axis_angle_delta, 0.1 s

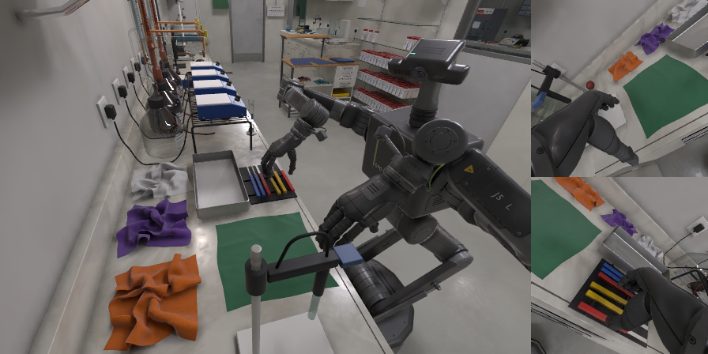R 423 -120 61, 0 0 -100, 100 0 0, 64, tips 16 12 126, 21 89 126, 4 92 125, -12 93 122, -27 95 107. L 416 271 170, 0 0 -100, -100 0 0, 96, tips 15 12 123, 21 -106 124, 4 -106 125, -13 -107 122, -28 -104 102. Base. Camera 675 561 547, -23 -79 -57, -96 26 2

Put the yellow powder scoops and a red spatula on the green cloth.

right position: -0.2 -0.7 -0.8; gripper: 6.9; thumb: 0.0 -0.4 -0.1; index: 0.0 0.1 -0.1; middle: 0.0 -0.2 0.0; ring: 0.0 -0.2 0.0; little: 0.0 -0.3 0.1
base: 0.0 0.0 0.0
